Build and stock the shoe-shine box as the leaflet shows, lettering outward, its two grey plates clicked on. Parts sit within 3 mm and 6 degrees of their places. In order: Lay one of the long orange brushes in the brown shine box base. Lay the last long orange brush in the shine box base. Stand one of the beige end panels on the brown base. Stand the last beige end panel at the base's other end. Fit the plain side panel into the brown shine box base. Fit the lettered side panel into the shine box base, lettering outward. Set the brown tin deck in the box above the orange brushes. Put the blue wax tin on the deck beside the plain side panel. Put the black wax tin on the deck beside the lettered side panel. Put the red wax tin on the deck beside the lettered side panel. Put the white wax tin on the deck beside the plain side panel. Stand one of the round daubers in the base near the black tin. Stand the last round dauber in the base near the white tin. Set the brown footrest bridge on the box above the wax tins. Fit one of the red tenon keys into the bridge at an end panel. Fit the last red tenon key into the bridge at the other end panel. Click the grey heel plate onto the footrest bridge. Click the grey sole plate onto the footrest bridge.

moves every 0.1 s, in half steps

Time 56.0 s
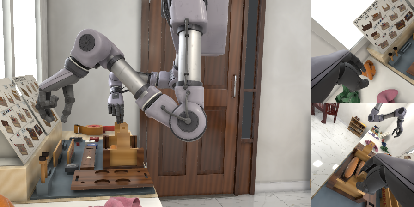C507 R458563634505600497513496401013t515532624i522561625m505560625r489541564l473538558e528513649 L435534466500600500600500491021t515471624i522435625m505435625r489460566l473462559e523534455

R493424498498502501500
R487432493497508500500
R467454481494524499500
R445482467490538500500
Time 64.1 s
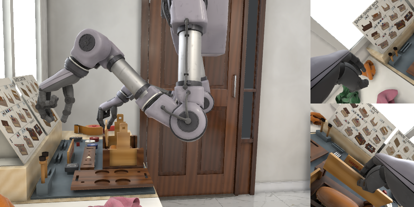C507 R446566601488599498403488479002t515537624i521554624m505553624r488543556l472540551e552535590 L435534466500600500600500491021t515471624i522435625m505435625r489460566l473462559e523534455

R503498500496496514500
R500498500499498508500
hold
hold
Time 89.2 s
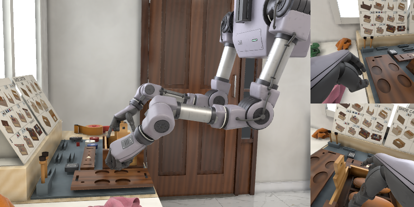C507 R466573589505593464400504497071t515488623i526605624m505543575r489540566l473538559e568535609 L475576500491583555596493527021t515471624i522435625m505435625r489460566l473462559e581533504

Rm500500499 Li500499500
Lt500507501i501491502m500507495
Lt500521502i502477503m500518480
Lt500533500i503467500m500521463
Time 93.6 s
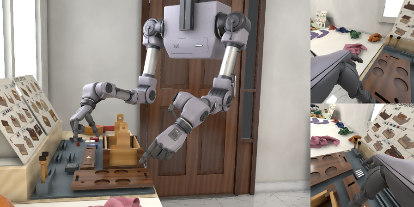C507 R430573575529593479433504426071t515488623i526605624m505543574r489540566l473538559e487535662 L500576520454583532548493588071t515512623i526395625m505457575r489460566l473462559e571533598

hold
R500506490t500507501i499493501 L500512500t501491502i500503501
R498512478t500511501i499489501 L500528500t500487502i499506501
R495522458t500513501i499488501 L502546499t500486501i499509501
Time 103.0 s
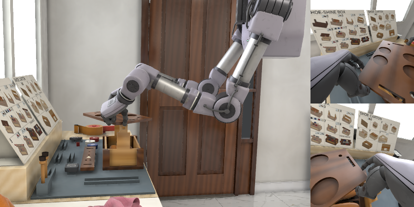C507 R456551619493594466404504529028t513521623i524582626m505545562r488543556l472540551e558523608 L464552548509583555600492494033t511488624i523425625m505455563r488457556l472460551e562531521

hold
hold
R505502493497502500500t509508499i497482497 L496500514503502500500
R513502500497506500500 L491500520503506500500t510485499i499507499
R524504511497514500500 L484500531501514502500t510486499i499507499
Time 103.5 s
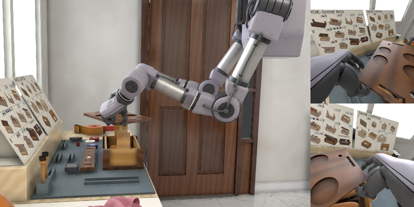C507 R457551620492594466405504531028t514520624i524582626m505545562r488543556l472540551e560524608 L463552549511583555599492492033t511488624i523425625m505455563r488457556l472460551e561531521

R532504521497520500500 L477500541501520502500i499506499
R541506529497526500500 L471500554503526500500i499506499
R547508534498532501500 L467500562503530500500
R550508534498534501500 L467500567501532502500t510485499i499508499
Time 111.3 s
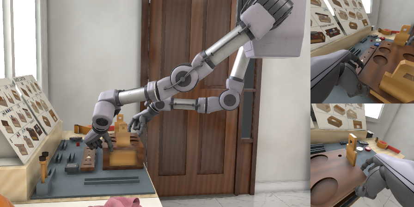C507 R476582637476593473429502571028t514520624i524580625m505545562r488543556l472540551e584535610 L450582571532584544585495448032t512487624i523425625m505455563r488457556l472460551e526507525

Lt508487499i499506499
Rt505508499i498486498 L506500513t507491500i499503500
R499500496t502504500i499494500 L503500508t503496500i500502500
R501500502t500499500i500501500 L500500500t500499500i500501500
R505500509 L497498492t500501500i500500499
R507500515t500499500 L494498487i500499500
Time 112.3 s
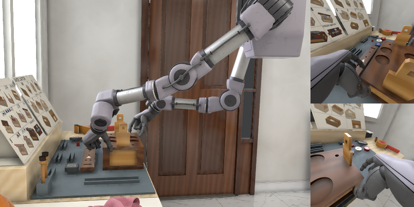C507 R477582640475593472429503571036t514513624i524584625m505544567r488541560l472539554e585535612 L449582569532584545585495448038t513491624i524419625m505456567r488459559l473461554e525506523

Ri500498500m500500506r500499505l500499504 L500500500t501499500m500500506r500501506l500501504
R500492500m500500505r500499504l500499504 L498492501t501499500m500500505r500501505l500500503
R500482500r500499503l500499503 L500480500r500501504l500500502
R503474508502496499500m500500502l500499502 L505464493m500500502
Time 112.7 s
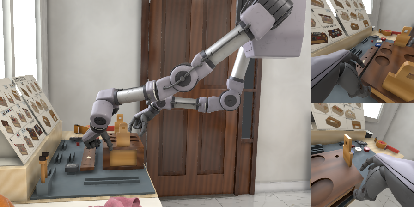C507 R477581640475593472429503571037t515511624i524582625m505544573r489540565l473538558e585535612 L448580569532584545585495448038t515490624i524418625m505456573r489460565l473462559e527508523

R508472517503492498500 L515450483496498501500
R517482538505486496500 L528444468492494503500
R527496560506480495500 L543444451491492507500
R537508573508474494500 L555450438488490507500
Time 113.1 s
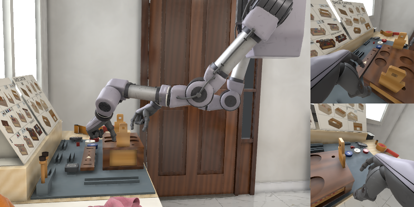C507 R481577648481594473422502563037t515511624i524582625m505544574r489540566l473537559e588535620 L454569561527587541587496452038t515490624i524418625m505456574r489460566l473462559e542521522

R542512584511470494500 L559450430486488508500
R544514590513466494500 L561450426485488507500
R544516588513466494500 L561454426485490507500
R544518590513466494500 L560454421483490508500
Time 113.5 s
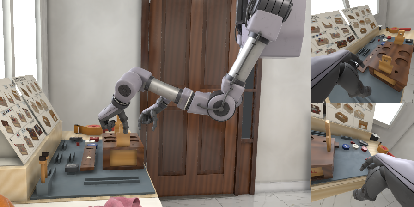C507 R491580667491597478409501542037t515511624i524582625m505544574r489540566l473537559e595533641 L466558545517593534592497461038t515490624i524418625m505456574r489460566l473462559e559531518

R544518588513468494500 L560458424482490507500
R545518589513468497500 L561458423482488507500
R545520589514466499500 L563458422482488507500
R547520591514466499500 L563460422481488505500
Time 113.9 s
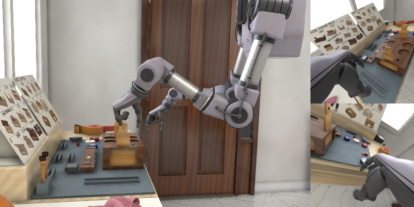C507 R502584687498599487402501518037t515511624i524582625m505544574r489540566l473537559e601525658 L480548528508597523595499470038t515490624i524418625m505456574r489460566l473462559e571535511

R544520588514468499500 L561460423482488504500
R543518583513470500500 L562460420482488504500
R536518568511474501500 L560464421481490505500
R527514553510478503500 L557466427482490504500
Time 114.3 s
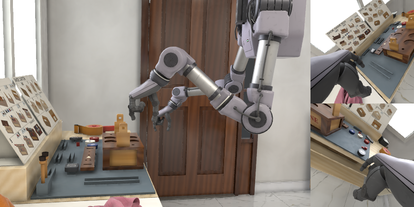C507 R511589705500600497400500496037t515511624i524582625m505544574r489540566l473537559e602518670 L493540510502599510598500479038t515490624i524418625m505456574r489460566l473462559e582537498

R517508535506486501500 L550470435484490502500
R509504518504492499500 L539476449487492503500
R505502506 L525484467491496502500
L512492483496498501500
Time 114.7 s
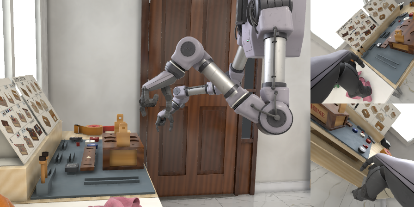C507 R514590710500600500401500488037t515511624i524582625m505544574r489540566l473537559e601516672 L501534499500600501599501485038t515490624i524418625m505456574r489460566l473462559e589535483

hold
L502500499
hold
hold
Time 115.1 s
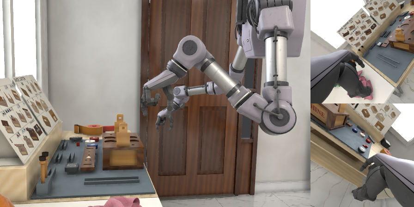C507 R514590710500600500401500488037t515511624i524582625m505544574r489540566l473537559e601516672 L502534498499600500599501485038t515490624i524418625m505456574r489460566l473462559e590534481

Rt500499501i500501501m500500501
Rt500494501i501507501m500501511
Rt500486501i501514501m500512533
Rt500482499i502516499m500541546
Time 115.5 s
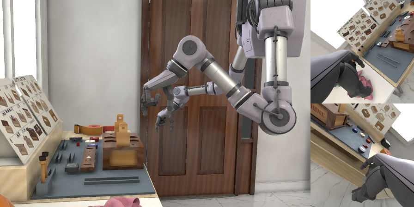C507 R514590710500600500401500488056t515500625i525594627m505549599r489540566l473537559e601516672 L502534498500600500599500485038t515490624i524418625m505456574r489460566l473462559e590534481

Rt501484498i502516498m500555536
Rm500548516
Rm500527503
Rm500510500
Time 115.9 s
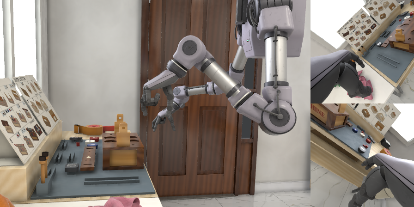C507 R514590710500600500401500488096t515488623i526606624m505605626r489540566l473537559e601516672 L502534498500600500599500485038t515490624i524418625m505456574r489460566l473462559e590534481

hold
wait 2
B500498503
B500494510
B499489520
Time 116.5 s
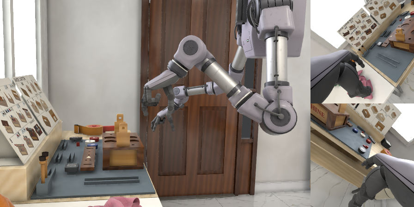C507 R513590710500600500401500488096t515488623i526606624m505606626r489540566l473537559e600516673 L503534497500600500599500486038t515490624i524418625m505456574r489460566l473462559e591534482

B498483532
B498478542
B498473551
L498500501 B498469559
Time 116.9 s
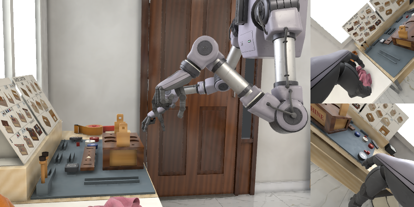C507 R496590706500600500403500475096t515488623i526606624m505606626r489540566l473537559e588516680 L513534494499600500600501498038t515490624i524418625m505456574r489460566l473462559e602534489

B498465566
B499462571
B499460575
B498459576
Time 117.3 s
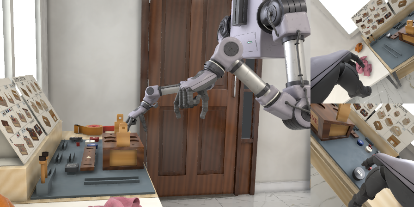C507 R470590696500600500411500455096t515488623i526606624m505606626r489540566l473537559e565516689 L531534492499600500598501520038t515490624i524418625m505456574r489460566l473462559e619534506

B498458579
B498459577
B499460576
B499462571
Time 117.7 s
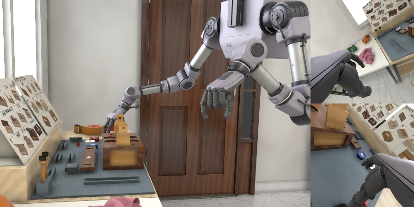C507 R444590678500600500424500436096t515488623i526606624m505606626r489540566l473537559e538516694 L551534494499600500591501542038t515490624i524418625m505456574r489460566l473462559e634534528

B498465567
B498468561
B499473551
B499477543
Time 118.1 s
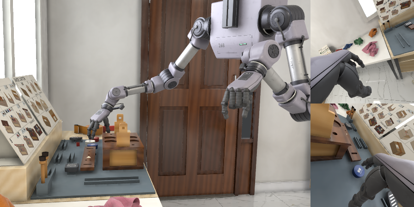C507 R427590659500600500437500423096t515488623i526606624m505606626r489540566l473537559e516516693 L566534499499600500581501558038t515490624i524418625m505456574r489460566l473462559e641534548

B499483533
B499489521
B499494511
hold
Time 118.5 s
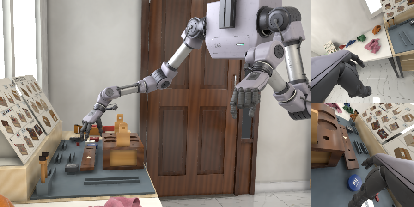C507 R421590651500600500442500418096t515488623i526606624m505606626r489540566l473537559e508516691 L572534501499600500577501564038t515490624i524418625m505456574r489460566l473462559e642534556

hold
hold
hold
hold
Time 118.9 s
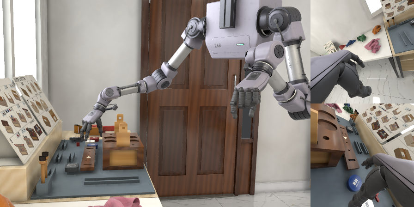C507 R421590651500600500443500418096t515488623i526606624m505606626r489540566l473537559e508516691 L572534501500600500577500564038t515490624i524418625m505456574r489460566l473462559e642534556

hold
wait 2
R500504500t500508501i499493501m500497499
R499508498t500509501i499489501m500493499
R499510498t499508501i499493501m500491500
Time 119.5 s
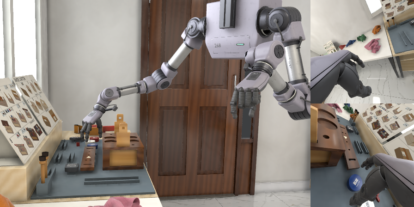C507 R421591651500600500443500418088t516496624i525597625m505601625r489540566l473537559e508516690 L572534501500600500577500564038t515490624i524418625m505456574r489460566l473462559e642534556

R499508498t499506500i500495500
R499506498t500505500i500496500m500494500
Rm500495500
R500500500t500505500i500498500
Rt500501500
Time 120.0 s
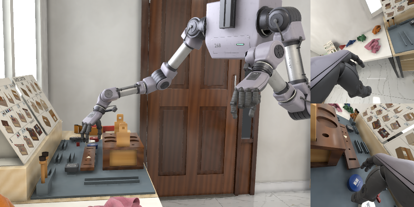C507 R421592651500600500443500418074t515503624i525592625m505593625r489540566l473537559e507516689 L572534501500600500577500564038t515490624i524418625m505456574r489460566l473462559e642534556

hold
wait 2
R500506500t500504500i500497500m500496500
R499514498t500505500i500495500m500495500
R499522498t500505500i500495500m500495500
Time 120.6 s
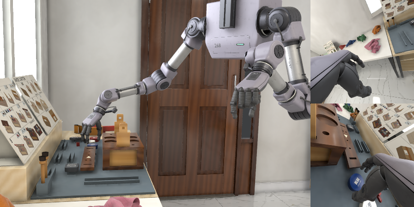C507 R421594651500600500443500418067t515506624i524588625m505588625r489540566l473537559e507517688 L572534501500600500577500564038t515490624i524418625m505456574r489460566l473462559e642534556

R499526498t500505500i500495500m500495500
R497526500t500505500i500495500m500495500
R500522500t500505500i500495500m500495500
R500514500t500505500i500495500m500495500
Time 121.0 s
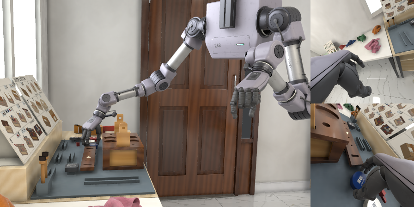C507 R421599651500600500443500418055t515512624i524582625m505582625r489540566l473537559e506518684 L572534501500600500577501564038t515490624i524418625m505456574r489460566l473462559e642534556

R501508502t500504500i500495500m500495500
Rt500504500i500495500m500495500
Rt500504500i500495500m500495500
Rt500499500i500501500m500495500
Rt500504500i500498500m500498500
Rt501514498i500494499m500496498r500500498l500500498
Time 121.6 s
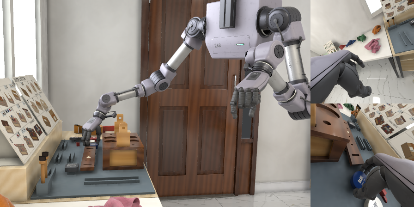C507 R421600651500600500443500418049t515513624i523578625m505576626r489540566l473537559e506518683 L572534501500600500577500564038t515490624i524418625m505456574r489460566l473462559e642534556

Rt501522496i499490498m500492497r500500497
Rt501522496i499490498m500491497r500500497l500500497
Rt502522496i499488499m500489498r500500497
Rr500500497l500500498
